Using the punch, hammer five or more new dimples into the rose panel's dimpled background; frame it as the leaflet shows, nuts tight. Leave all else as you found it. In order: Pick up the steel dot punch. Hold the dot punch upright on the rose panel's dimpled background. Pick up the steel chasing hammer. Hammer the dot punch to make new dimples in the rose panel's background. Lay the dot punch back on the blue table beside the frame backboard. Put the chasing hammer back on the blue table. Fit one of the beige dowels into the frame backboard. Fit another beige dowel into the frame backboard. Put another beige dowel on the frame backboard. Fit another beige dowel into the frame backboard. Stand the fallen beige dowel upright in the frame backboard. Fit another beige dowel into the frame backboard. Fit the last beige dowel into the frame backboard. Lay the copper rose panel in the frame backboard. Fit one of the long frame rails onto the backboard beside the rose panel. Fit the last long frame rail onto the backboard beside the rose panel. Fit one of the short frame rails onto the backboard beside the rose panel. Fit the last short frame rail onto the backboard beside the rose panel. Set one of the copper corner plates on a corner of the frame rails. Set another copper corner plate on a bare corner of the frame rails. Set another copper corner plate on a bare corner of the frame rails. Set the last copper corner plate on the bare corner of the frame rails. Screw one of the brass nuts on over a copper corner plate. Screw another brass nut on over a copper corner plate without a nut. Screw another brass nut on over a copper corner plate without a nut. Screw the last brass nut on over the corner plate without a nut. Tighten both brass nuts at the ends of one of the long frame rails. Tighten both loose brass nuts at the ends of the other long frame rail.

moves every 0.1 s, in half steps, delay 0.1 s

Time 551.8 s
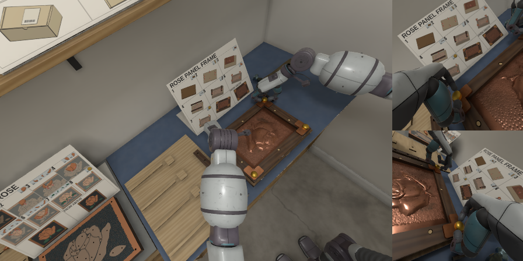C558 R559691405496600501401496490015t524533633i526583635m509554593e670636339 L492691352498600504556505417015t524467633i526418635m509446592e504660216

R494498499497404500500 L503500498498404504500
R494496499497404500500t500501500i500499500 L504500499498402504500t500499500i500501500e583516590
R494496499497434500500t500504501i500495501 L503500500498432504500t500496501i500504501
hold
R500500497500530497500t500499500i500495500 L499498498498530504500t500496500i500504500e467494475
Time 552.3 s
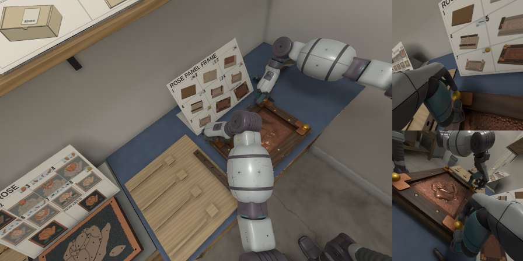C558 R558691404496600496432494426012t524535633i526580636m509554593e648626347 L493691352496600502597505476012t524465633i526420636m509446592e521665231

R503496498500578497500t500501499i500500499m500500499 L497496500500578503500t500500499i500501499
R506498498500596500500t501504498i501498498m500500496 L498498497500596500500t501498498i501503498m500500497
R503496500500594503500t501506498i501496497 L497496500500594497500t501495497i501505497m500501496e402462428
R501498502500590503500m500500496e580552447 L498498504500590497500t500495498
R501500502501586502500t501506498i501494498m500500496 L500500503502586496500t500495499i501507497m500500496
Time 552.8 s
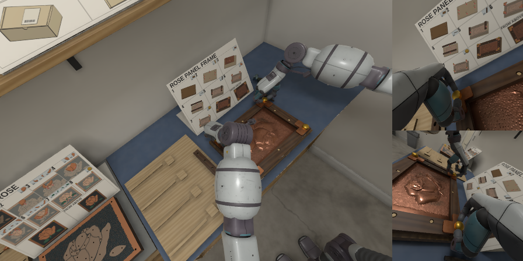C558 R559691404497600499401497488010t524536633i527578635m509554589e672638337 L492691352495600503558505419009t525463632i526421635m509446589e498657214

R502498499502582503500m500500496 L498500501502582496500m500500496
R502498499502580503500m500500496e529542452 L498500501502580496500i501505499m500500496
R502498499501578502500m500500496 L500500503502578496500m500500496
R502500499503576500500m500500496 L500502503501578494500t500494498i501506498m500500496
R502500499502576499500 L500502503499578496500
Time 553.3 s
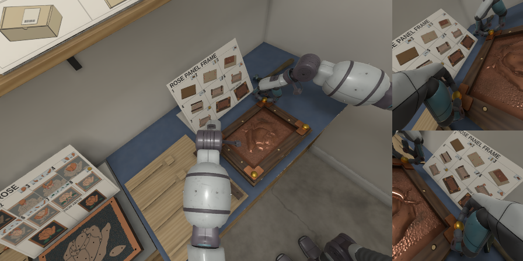C558 R559691405496600502419496559010t524536633i527578635m509555583e677650325 L493691353499600505487505401009t524463633i526422635m509446583e480641213

R502500499502578499500m500501497 L501500502500578497500m500499497e470454544
R502500499502580499500 L501500502500578497500e475452558
R500498497503582498500 L501502502499580496500
R500500497502588496500 L501502502498588497500m500499499
R500500497500594497500 L504502502499594498500
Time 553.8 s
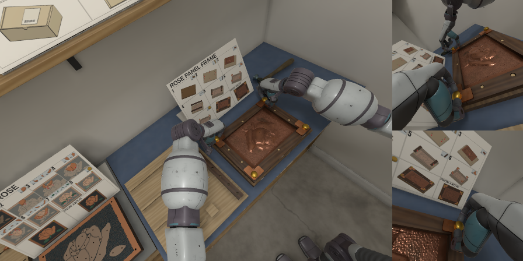C558 R560691404498600504481495598010t524536633i527578635m509556579e658662312 L493691353503600504423505436009t524463632i526422635m509445580e476631229

R499500498500602497500 L504502502499602498500
R498500497501610494500e355490485 L506502501497610500500
R498498497499614496500 L506500501498616501500
R498498497499612496500i500496498m500500499 L506500501497614502500t501495499i501505498
R496498495498578494500t500502499i500498499 L506500501496578501500t500498499i500502499e545454589
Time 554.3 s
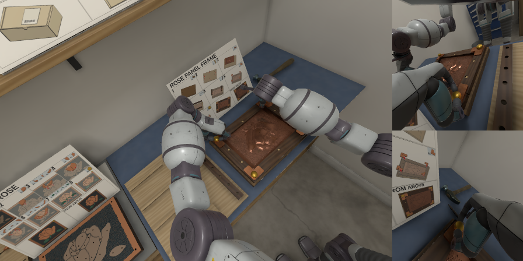C558 R560691403501600504572496570010t524536633i527578635m509556579e621658307 L494691353505600500405505530009t524463632i526422635m509444579e487619262

R498498497498532494500t501500500i500501500m500500501 L503500500496532501500t499500500i500499500
R502498499500470497500t500499500m500500501e538512502 L502500499498470501500t499501500
R503498500502416499500i500501500 L500500500498416501500i500499500
R504500499500388500500t500498500e644544501 L499500498500388500500t500501500i500499500
R503498500500384500500t500498500i500502500 L499498498503384500500t501502500i500498500
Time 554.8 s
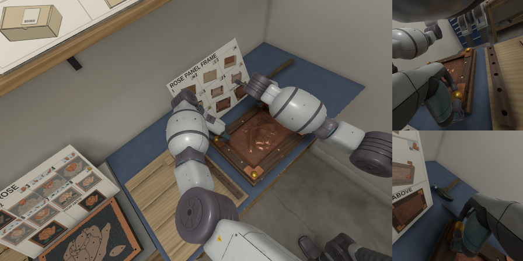C558 R560691404504600504560494580012t524535633i526580635m509556580e634662308 L494691353504600498401504514012t523464633i526420635m509444579e483623252

R501498502500390503500t500497500e645510518 L498498497502390499500t501502500
R500498503501398504500t500499500 L497496500503398498500t501502499
R500500503498404504500t500501500i500501500m500499504 L497498500504404499500m500500501
R500500503498410504500m500499508 L499500498506412498500t500499500i499499500m500501506e498542402
R500498503499416506500i499501500m500498509 L500498500506418498500t500499501m500500507e530566419
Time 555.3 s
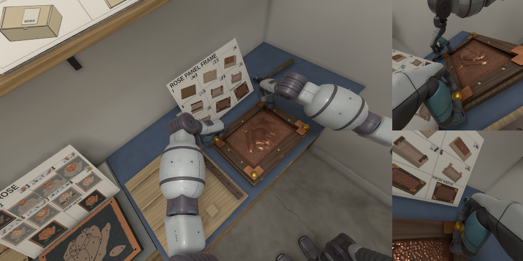C558 R560691404501600505469495595015t524533633i526582635m509555582e666659316 L493691353502600502432503427015t524467632i526419635m509444580e476633222

R501500502498438504500m500500507 L500498500504438499500m500500507
R501500502498472504500m500500505 L502500499503470500500m500500507e517528473
R498498501m500501504 Lm500501506
L499504498
hold
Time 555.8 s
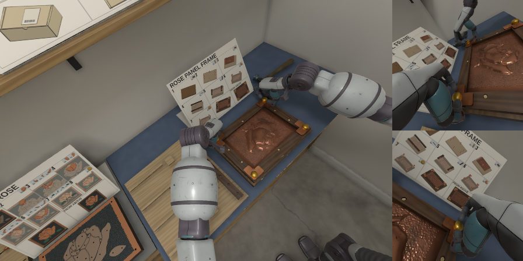C558 R560691405498600504438495578014t524534633i526582635m509554592e673655320 L493691353502600505462505408014t524466633i526418635m509446591e480641215

R500498500
hold
Lm500500501
R500500500
R500498500500498500500
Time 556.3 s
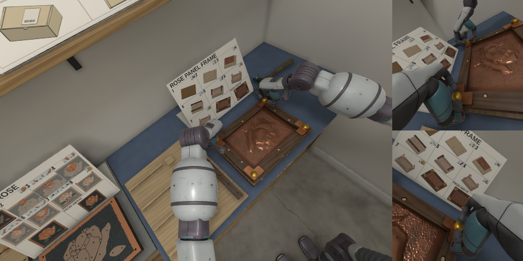C558 R560691405497600504438495578014t524534633i526582635m509555593e673655320 L493691353502600505462505408014t524466633i526418635m509446592e480641215

hold
R500500500
hold
Re484516482
Re466532463
Re454538454
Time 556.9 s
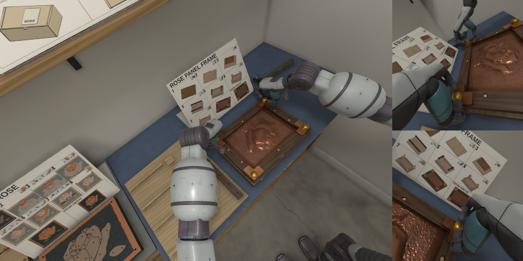C558 R559691405497600504437495577014t524534633i526582635m509555593e670658316 L493691353502600505462505408014t524466633i526418635m509446593e480641215

R500500500e451536454
Re449532453
R501500502e446530453
R501500502502502499500e441526454
Re440524455
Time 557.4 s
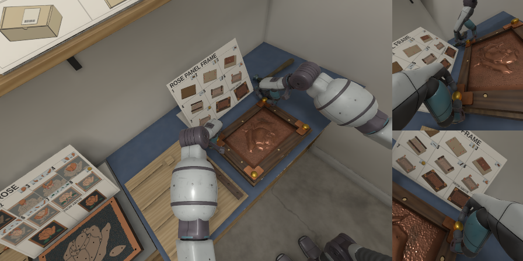C558 R560690405496600504437495577014t524534633i526582635m509555593e656666304 L493691353502600505462505408014t524466633i526418635m509446593e480641215

Re438520456
Re435516458
R500498503e432510458
Re432506458
Re436504463
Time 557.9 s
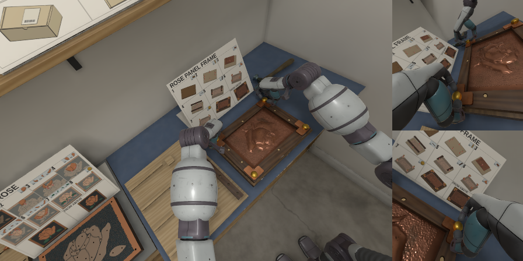C558 R560691405496600504437495578014t524534633i526582635m509555593e639670292 L493690353502600505462505408014t524466633i526418635m509446593e480641215

Re458502476
hold
hold
hold
hold
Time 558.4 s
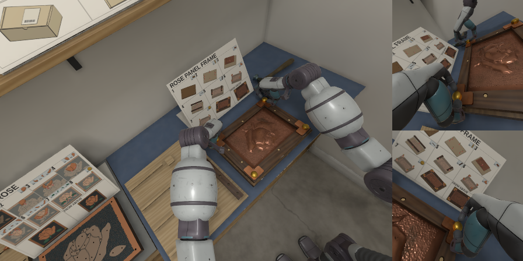C558 R560691405497600504437495578014t524534633i526582635m509555593e633670289 L493690353502600505462505408014t524466633i526418635m509446593e480641215

R499500498500468500500 L499502498500466500500
R497500500500434500500 L499502498500434500500
R501502502500420500500e552472581 L503502498500422500500e547552476
R500500503498414501500 L503498500501416502500
R500500503497410502500 L500500497500410503500
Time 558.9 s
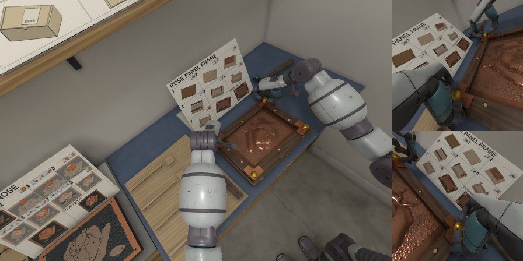C558 R559691404497600503409496541014t524534633i526582635m509555593e644665305 L493691353500600505507505400014t524466633i526418635m509446593e489651211

R497500502497402502500e503436602 L499500498500402503500
R496500501497392500500 L502500499500392503500
R497498500497386500500 L503502498500386503500
R498496501498386501500 L502498499499384506500
R500496503496414501500i500496500 L503500498496412505500t500496500i500504500e583512583
